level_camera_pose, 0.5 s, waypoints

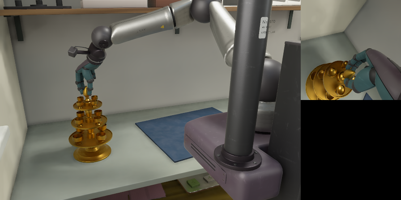R -249 298 945, 1 100 -1, -72 1 70, 21, tips 14 29 125, 24 64 125, 7 65 126, -10 40 62, -21 40 56. Base. Camera 569, 0 34 94, 100 1 0
R438575486501600499428501570021t500500500i500500500m500500500r500500500l500500500 B500500500

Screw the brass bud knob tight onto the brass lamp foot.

R438574486500600500532500595006t503512497i499496499m500494498r500500496l500501496
